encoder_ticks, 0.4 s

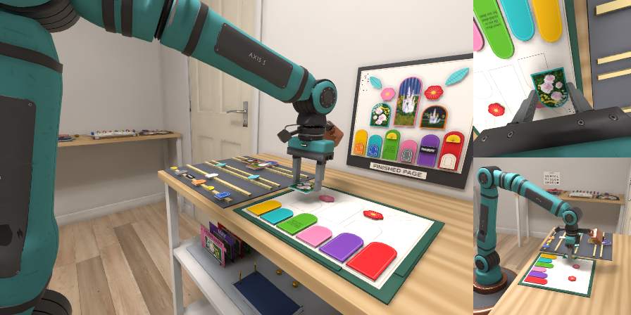R joints 48 6 105 1 69 -13, 488 -471 47, 1 0 -100, 57 82 1, 57. Base. Camera -111 -457 249, 93 29 -23, 30 -96 1
2594,2112,3242,2054,2835,1898,57,0,0,2048

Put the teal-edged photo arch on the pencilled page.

2628,2095,3277,2050,2819,1865,51,0,0,2048
